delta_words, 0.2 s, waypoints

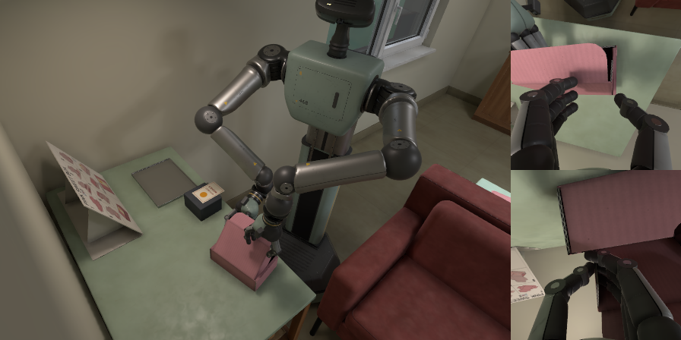R -30 951 743, -56 37 -75, 78 -9 -62, 0, tips 0 -9 144, 23 -7 142, 0 6 147, -23 6 147. L 80 868 630, -12 99 10, 68 16 -72, 56, tips 0 38 145, 23 -35 146, 0 -36 147, -23 -35 147. Base. Camera 1824, 4 65 75, 100 -7 0

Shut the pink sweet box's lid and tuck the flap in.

R left 1 down 1 tipaway 0t500516493i500500500m500479488r500491496 L left 2 down 5 away 2 tipaway 0 open 1i500500500m500500500r500500500 B500500500
